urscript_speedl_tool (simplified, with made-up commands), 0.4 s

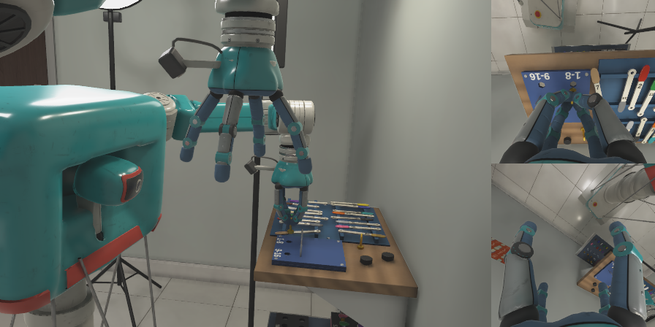R 1 98 484, 0 100 0, 29 0 96, 126, tips 0 -73 123, 72 0 123, 0 72 123, -72 0 123. L 104 296 839, 1 100 0, -56 1 83, 0, tips 0 4 123, 6 0 123, 0 -8 123, -6 0 123. Base. Camera 355, 1 21 98, 100 -3 0

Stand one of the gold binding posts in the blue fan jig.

right: speedl(in_tool([0.000, 0.000, 0.000, 0.00, 0.00, 0.00]), a=5)
right: rq_move(0)
right: set_thumb([0.000, 0.000, 0.000])
right: set_index([0.000, 0.000, 0.000])
right: set_middle([0.000, 0.000, 0.000])
right: set_ring([0.000, 0.000, 0.000])
left: speedl(in_tool([0.001, 0.001, 0.004, -0.01, 0.01, 0.00]), a=5)
left: rq_move(255)
left: set_thumb([0.000, 0.000, 0.000])
left: set_index([0.001, -0.003, -0.001])
left: set_middle([0.000, 0.000, 0.000])
left: set_ring([-0.001, -0.002, -0.001])
set_base([0.000, 0.000, 0.000])
